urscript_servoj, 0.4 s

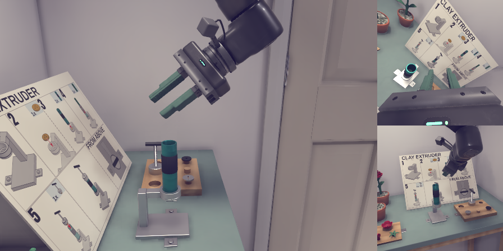R joints 21 39 78 62 54 35, 653 -88 232, 58 54 -61, 79 -20 58, 32. Torso joints 482. Camera 297 324 367, 55 -77 -31, -81 -58 0
servoj([0.3614, 0.6835, 1.3559, 1.0798, 0.9384, 0.6035])
rq_move(180)
set_torso([0.482])

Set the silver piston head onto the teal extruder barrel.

servoj([0.3352, 0.7589, 1.1632, 0.8403, 1.0327, 0.2763])
